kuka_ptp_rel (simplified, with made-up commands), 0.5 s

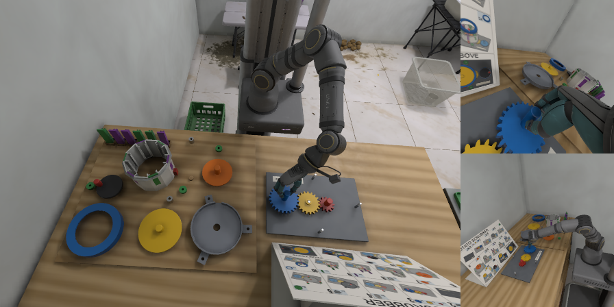R joints -65 35 -54 97 -15 50 108, 534 75 919, 25 4 -97, 26 -97 3, 13, tips 13 27 104, 17 54 105, 4 50 105. Torso joints 480. Base. Camera 830 -87 1621, -53 -4 -85, -8 100 0

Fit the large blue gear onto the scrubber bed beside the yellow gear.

PTP_REL {A1 0.46, A2 1.39, A3 0.65, A4 0.73, A5 0.48, A6 -1.68, A7 0.78}
GRIP(0.1)
SET_thumb({thumb_x 0.9, thumb_y 0.2, thumb_z -0.2})
SET_index({index_x 0.4, index_y -1.1, index_z -1.3})
SET_middle({middle_x 0.5, middle_y 1.0, middle_z 0.7})
